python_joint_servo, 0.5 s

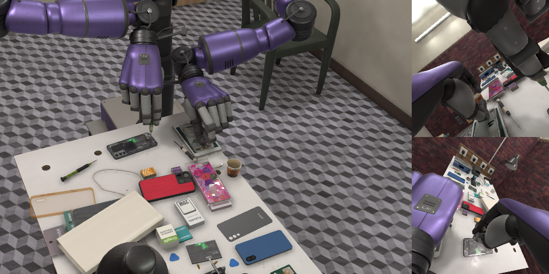R joints 93 51 -99 138 43 -100 112, 619 -306 113, 8 -2 -100, 90 -42 8, 0, tips 28 73 217, 42 90 220, 10 88 218, -18 75 98, -39 73 89. L joints 78 1 -107 99 -4 -94 105, 764 -168 59, 62 -6 -78, -78 7 -62, 12, tips 29 -54 196, 30 -110 198, 11 -76 130, -17 -70 116, -37 -69 104. Torso joints 397. Camera 1810 -852 1126, -65 42 -64, 48 87 8
right.servo_j([1.625, 0.886, -1.733, 2.417, 0.746, -1.738, 1.963])
right.gripper.move(0.000)
right.move_thumb(0.028, 0.073, 0.217)
right.move_index(0.042, 0.090, 0.220)
right.move_middle(0.010, 0.088, 0.218)
right.move_ring(-0.018, 0.075, 0.098)
right.move_little(-0.039, 0.073, 0.089)
left.servo_j([1.362, 0.020, -1.859, 1.733, -0.070, -1.638, 1.825])
left.gripper.move(0.012)
left.move_thumb(0.029, -0.054, 0.196)
left.move_index(0.030, -0.110, 0.198)
left.move_middle(0.011, -0.076, 0.130)
left.move_ring(-0.017, -0.070, 0.116)
left.move_little(-0.037, -0.069, 0.104)
torso.move(0.397)

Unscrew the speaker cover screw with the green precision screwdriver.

right.servo_j([1.612, 0.881, -1.741, 2.418, 0.723, -1.739, 1.973])
right.move_thumb(0.028, 0.082, 0.214)
right.move_index(0.040, 0.084, 0.218)
right.move_middle(0.010, 0.084, 0.216)
right.move_ring(-0.018, 0.075, 0.097)
right.move_little(-0.038, 0.073, 0.089)
left.move_index(0.030, -0.109, 0.198)
left.move_ring(-0.017, -0.071, 0.116)
left.move_little(-0.037, -0.068, 0.103)
